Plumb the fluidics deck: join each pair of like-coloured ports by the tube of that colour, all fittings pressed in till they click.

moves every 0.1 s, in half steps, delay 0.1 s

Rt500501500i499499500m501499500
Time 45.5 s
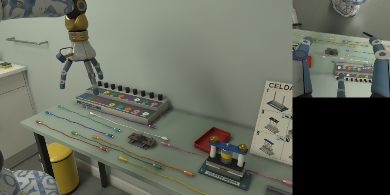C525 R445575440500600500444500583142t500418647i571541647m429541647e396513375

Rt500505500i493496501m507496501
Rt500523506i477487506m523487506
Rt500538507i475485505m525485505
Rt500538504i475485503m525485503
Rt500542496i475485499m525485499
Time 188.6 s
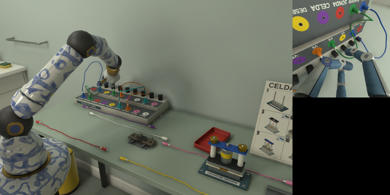C525 R440623568484574566482432571023t500521619i517509647m483510646e429535458

R432480463470550497500
R431486462467552500500
R431490462466552502500
R432494463466552504500
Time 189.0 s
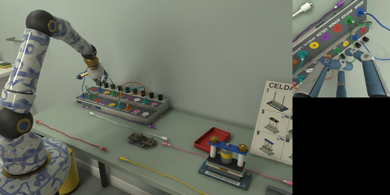C525 R426620559506587549512450586023t500521620i517509647m484510646e399525461

R432496463468552508500
R432498463470552510500
R434500462470550512500
R432502463469550517500
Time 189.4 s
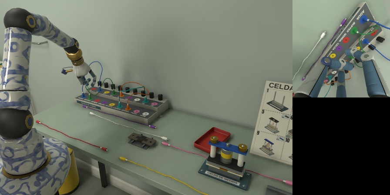C525 R412620550513596525547471583023t500521619i517509647m484510646e387525463

R435502463471550521500
R435502463476550522500
R435502460476550525500
R435502460479550527500
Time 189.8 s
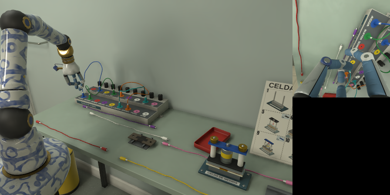C525 R398620541504600504578495563023t500521620i517509647m484510646e384526465

R436502461482550529500
R436502458487550530500
R436504458488550531500
R436508458490550533500
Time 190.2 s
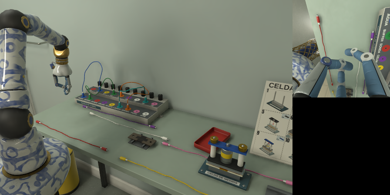C525 R384620533482598495594518529023t500521619i517509647m484510646e384524462

R439514461494550534500
R444524462497550533500
R446536461502548534500
R452548468504548534500
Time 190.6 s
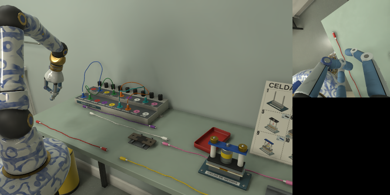C525 R370624524459591504591541493023t500521620i517509647m484510646e386520455

R461558472507550533500
R469566478511550531500
R476570482512548530500
R484568485513540523500
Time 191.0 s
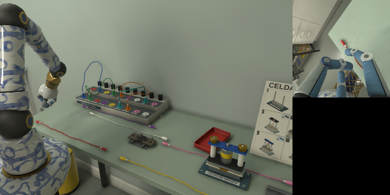C525 R361636519444578527570562466023t500521619i517509647m484510646e390521457

R489560489511530516500
R493542492507516508500
R497524498
R498510499500502500500
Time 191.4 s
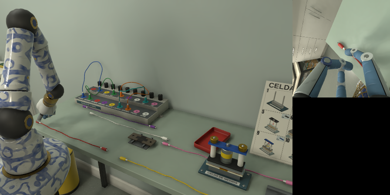C525 R359647517443571542557571458023t500521619i517509647m484510646e391526465

hold
hold
hold
R492506504500498500500
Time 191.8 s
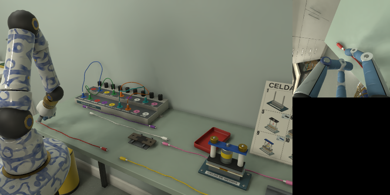C525 R359648517444571542557570457023t500521620i517509647m484510646e391526465

R484512511500496500500
R478522516502494501500
R475528516502492501500
R480530513
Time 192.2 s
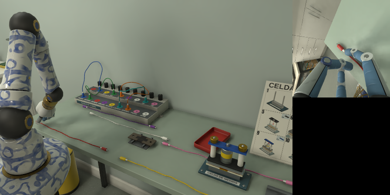C525 R355652519442571540558571460023t500521619i517509647m484510646e390530471

R488524509500498500500
R495516504
R499508502
R500506500i500504501m499503502
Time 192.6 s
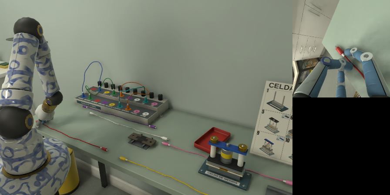C525 R353656521441570539559571461021t500521620i516507646m484507645e390533475

Ri500507501m498505503
Ri501510502m498508504
Ri501512502m496512504
Ri489502501m508502502
Ri479493490m522490486
Ri481493490m521491486
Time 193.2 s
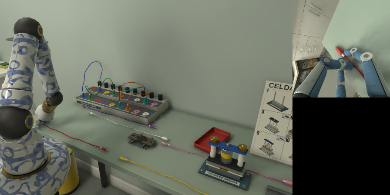C525 R353656521441570539559571461016t500521620i512507646m488506647e390533475

Ri491498495m515494489
Ri491501497m514498492
Ri491501497
Ri490500496m514498492
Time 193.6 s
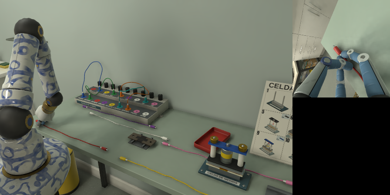C525 R353657521441571539559571461008t500521620i509504645m494500642e389534475

Rt500501498
hold
hold
hold
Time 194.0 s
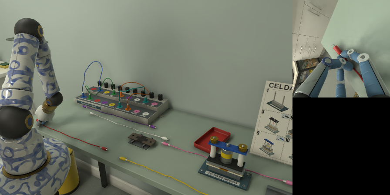C525 R353656521441571539559571461009t500522618i509504645m495500642e389534475

Ri484492488m515494487
Ri483491487
Rt500499501i483493488
Rt500499502i484497491m515499491
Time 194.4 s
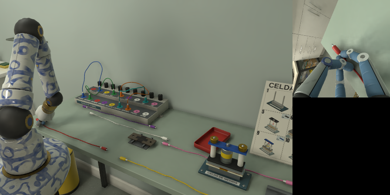C525 R353656521441571539559571461009t500522618i509499642m494496639e389534475

Ri484499491
hold
Rt500501498m515500491
hold
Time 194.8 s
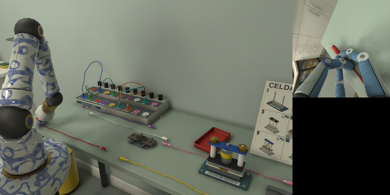C525 R353656521441571539559571461008t500521619i509500642m494496639e389534475

hold
R502492501
R503482502
R505464504498498496500
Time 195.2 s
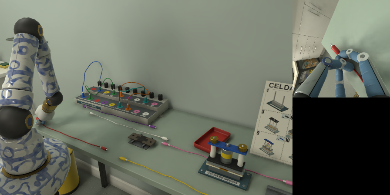C525 R353655521441571539559571461009t500522617i509500642m494496639e390532474

R506444505495492491500e493460444
R510420507488484483500e486450423
R511406511484478472500e473450416
R517398518481474463500e462462428
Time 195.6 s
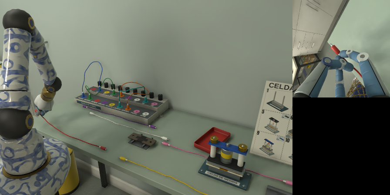C525 R355639523447580528571560463009t500522617i509500642m494496639e387522459

R526396522480472457500e462478448
R540406530481472453500
R552418540485472451500
R565438550488470450500
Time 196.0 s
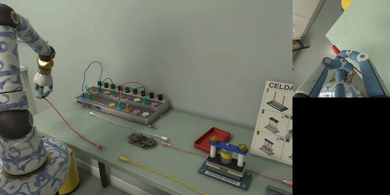C525 R364619529472596508592529475009t500522617i509500642m494496639e380520453

R573456556489470449500
R581474562492470448500
R582488563495470451500
R582498563498470450500
